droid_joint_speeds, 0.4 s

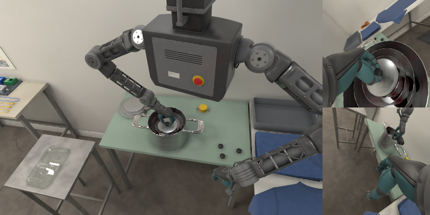R joints -25 67 -115 113 -82 -60 83, -242 -246 214, -7 -15 -99, 46 87 -17, 79, tips 15 0 124, 21 93 125, 4 94 126, -12 94 122. L joints -32 69 -57 122 -10 -12 14, 37 191 145, -1 -2 -100, -26 97 -1, 23, tips 16 -28 124, 24 -65 125, 7 -66 125, -10 -43 56. Torso joints 623. Base. Camera -692 -292 1171, 58 40 -71, 47 -87 -11

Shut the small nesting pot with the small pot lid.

[0.00, 0.00, 0.00, 0.00, 0.00, 0.00, 0.00, 0.18, 0.000, 0.000, 0.000, 0.000, 0.000, 0.000, 0.000, 0.000, 0.000, 0.000, 0.000, 0.000, -0.06, -0.07, 0.06, -0.07, -0.08, 0.04, 0.00, 0.92, 0.000, 0.000, 0.000, 0.000, 0.000, 0.000, 0.000, 0.000, 0.000, 0.000, 0.000, 0.000, 0.000, 0.000, 0.000, 0.000]
